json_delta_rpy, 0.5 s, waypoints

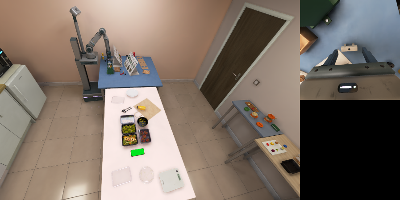R 374 -49 62, -1 -1 -100, -82 57 0, 78. Base. Camera 398 -2323 1430, 27 64 -72, 96 -25 13

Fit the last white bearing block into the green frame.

{"arm": {"position": {"x": 0.9, "y": -2.3, "z": -21.9}, "rotation": {"roll": -0.3, "pitch": 0.0, "yaw": -0.2}}, "base": {"forward": -0.1, "left": 0.0, "turn_left": 0.0}}
